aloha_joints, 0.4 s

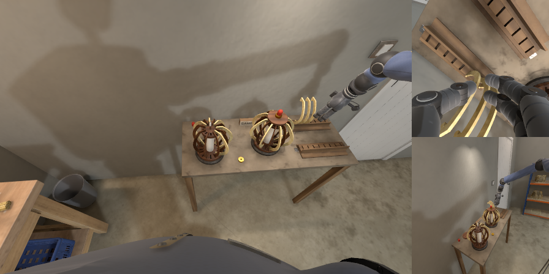R joints 101 54 -126 80 -49 13 -25, 882 -530 179, 20 16 -97, -81 59 -7, 12, tips 0 -18 176, 15 17 178, -15 17 178. Torso joints 859. Base. Head 8 53. Camera 131 1 866, 60 9 -80, 14 -99 -1
[1.757, 0.943, -2.203, 1.403, -0.847, 0.228, -0.429, 0.08, 0.000, -0.018, 0.176, 0.015, 0.017, 0.178, -0.015, 0.017, 0.178, 0.859, 0.000, 0.000, 0.000, 0.136, 0.921]

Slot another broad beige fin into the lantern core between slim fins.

[1.749, 0.934, -2.202, 1.393, -0.843, 0.230, -0.428, 0.08, 0.000, -0.018, 0.176, 0.015, 0.016, 0.178, -0.015, 0.016, 0.178, 0.858, 0.000, 0.000, 0.000, 0.137, 0.921]
